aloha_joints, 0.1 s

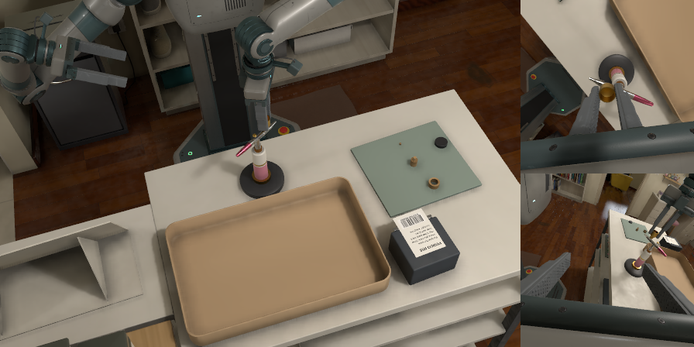R joints 8 55 37 132 -49 92 -41, 347 -301 1155, 13 89 -44, 97 -4 22, 128. L joints 118 15 -108 95 -63 78 138, 579 11 1095, -1 0 -100, 91 -41 0, 27. Torso joints 705. Base. Camera 1557 -156 2189, -60 9 -80, 24 97 -8
[2.058, 0.265, -1.891, 1.652, -1.105, 1.369, 2.410, 0.21, 0.131, 0.957, 0.641, 2.310, -0.851, 1.599, -0.710, 1.00, 0.705, 0.000, 0.000, 0.000]

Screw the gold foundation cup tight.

[2.032, 0.273, -1.851, 1.657, -1.139, 1.399, 2.152, 0.00, 0.132, 0.958, 0.641, 2.310, -0.851, 1.599, -0.710, 1.00, 0.705, 0.000, 0.000, 0.000]
